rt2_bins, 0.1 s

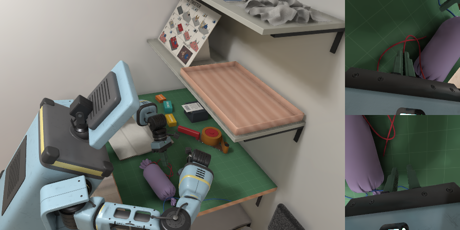R 546 -122 877, -6 34 -94, 98 17 0, 22. L 505 22 860, 8 -49 -87, -77 -59 27, 2. Base. Camera 108 -903 1861, 33 75 -58, 93 -36 7

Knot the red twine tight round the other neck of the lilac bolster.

0 128 128 128 128 128 128 205 128 128 128 128 128 128 246 128 128 128
